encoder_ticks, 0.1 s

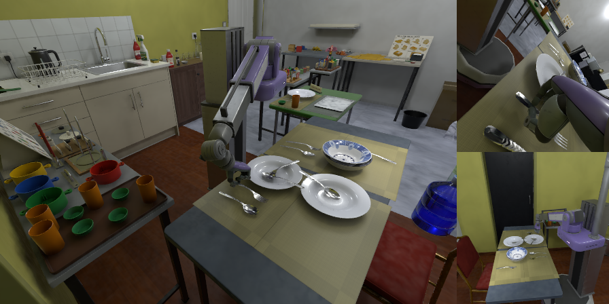R joints 83 72 201 21 -101 -163, 180 -549 15, 17 -9 -98, 25 97 -4, 0, tips 18 37 104, 19 56 103, 7 34 78, -8 30 72, -17 31 64. Torso joints 693. Base. Camera 482 -1178 609, -41 74 -53, 88 47 -3
2989,2864,201,2287,896,188,0,18,37,104,19,56,103,7,34,78,-8,30,72,-17,31,64,693,0,0,2048

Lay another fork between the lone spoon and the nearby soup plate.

2989,2850,206,2280,911,182,0,18,40,102,20,52,101,7,34,78,-8,30,71,-17,32,64,693,0,0,2048
